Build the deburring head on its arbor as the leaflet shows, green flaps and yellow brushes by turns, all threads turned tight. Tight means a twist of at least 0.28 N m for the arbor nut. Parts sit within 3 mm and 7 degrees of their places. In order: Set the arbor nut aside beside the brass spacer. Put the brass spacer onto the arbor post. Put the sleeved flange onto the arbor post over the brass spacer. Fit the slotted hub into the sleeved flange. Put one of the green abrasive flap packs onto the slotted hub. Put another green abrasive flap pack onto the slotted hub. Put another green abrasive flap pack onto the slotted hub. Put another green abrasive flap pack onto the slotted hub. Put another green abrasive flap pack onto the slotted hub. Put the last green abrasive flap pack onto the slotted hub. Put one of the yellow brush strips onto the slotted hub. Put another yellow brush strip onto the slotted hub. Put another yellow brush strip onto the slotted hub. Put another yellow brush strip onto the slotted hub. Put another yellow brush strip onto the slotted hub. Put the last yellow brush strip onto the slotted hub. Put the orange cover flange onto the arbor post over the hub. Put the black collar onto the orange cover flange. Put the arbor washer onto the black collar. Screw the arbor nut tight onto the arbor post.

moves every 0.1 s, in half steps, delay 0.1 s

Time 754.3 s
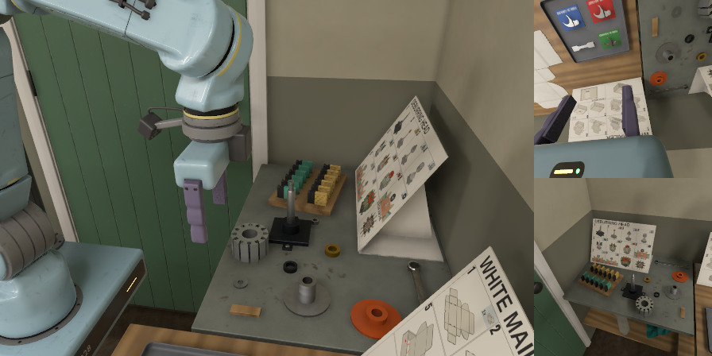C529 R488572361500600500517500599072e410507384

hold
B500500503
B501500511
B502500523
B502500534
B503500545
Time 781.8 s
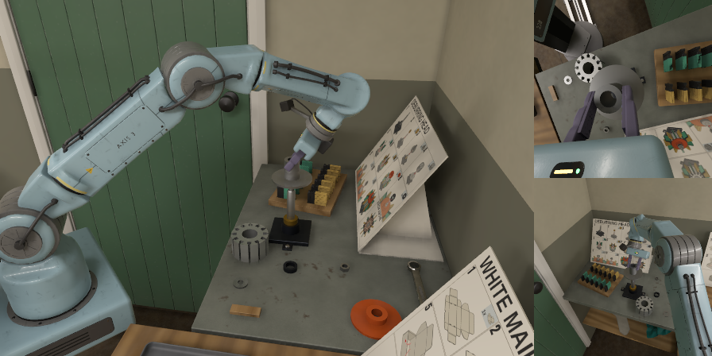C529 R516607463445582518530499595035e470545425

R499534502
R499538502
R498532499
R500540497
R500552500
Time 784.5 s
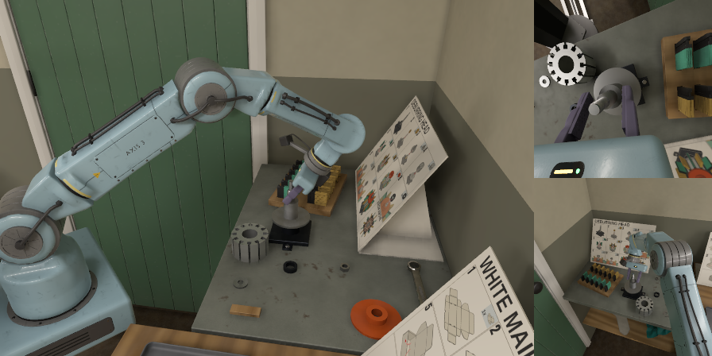C529 R516627464446582518530499595045e474552427

R442480516493498477511
R427502520490496470500
R420512509488496463507
R423516486488498460500
R432516460489498461507
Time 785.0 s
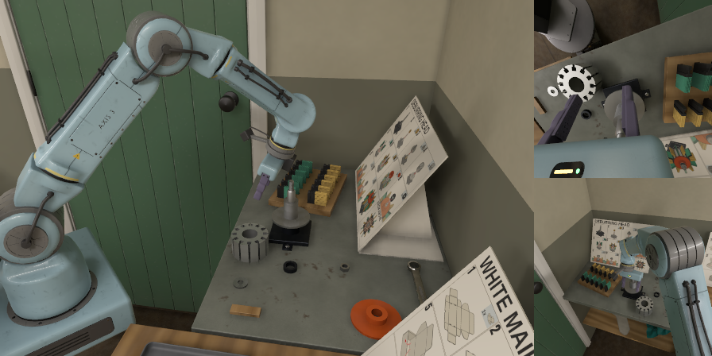C529 R498625467470595510528499596062e456532431

R441518439489496461500
R453526436490496467504
R463540449492498474500
R479550469494498485500
R491550485498500493500
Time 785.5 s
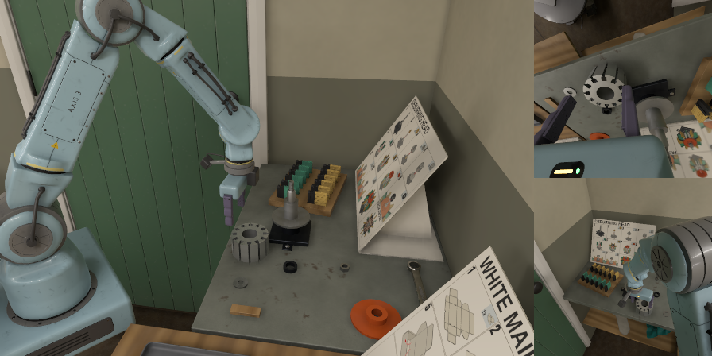C529 R485633453498600502526499597072e437519429

R498540496
R501522498
R500508500
R500502500
hold
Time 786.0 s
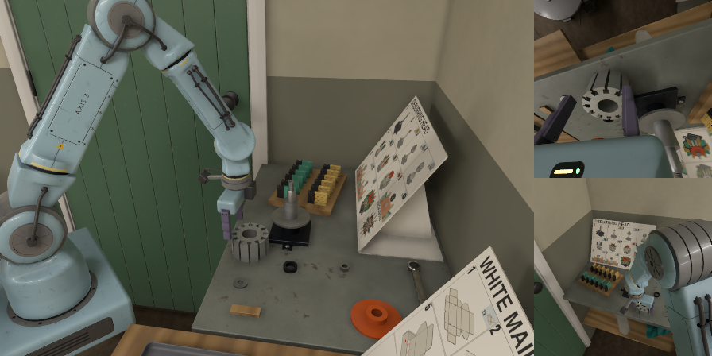C529 R484640452500600501526499597072e441522432

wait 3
R500506500
R500512500
R500522500
R500528500500500500497
R501526498
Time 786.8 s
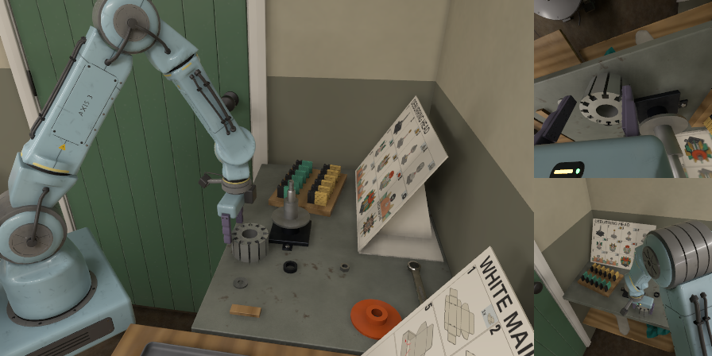C529 R484644452500600501526499597072e442523433

R500516497500500500492
R499508494
R499504494500500500497
R499502494
R500500497
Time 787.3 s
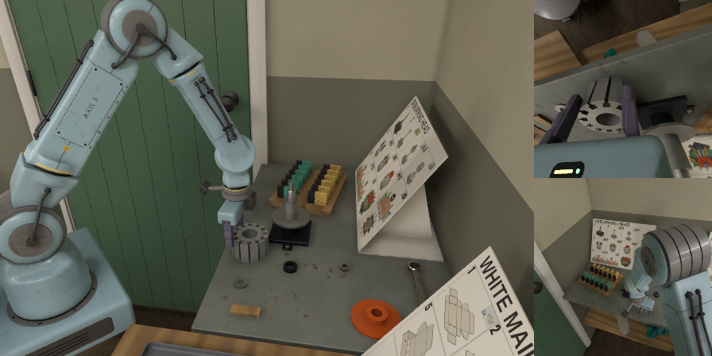C529 R484647451500600501526499597061e445525433

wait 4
R501500498
R501500498500500500490
R501500498500500500460
R501500498500500500460
R503500500500500500490
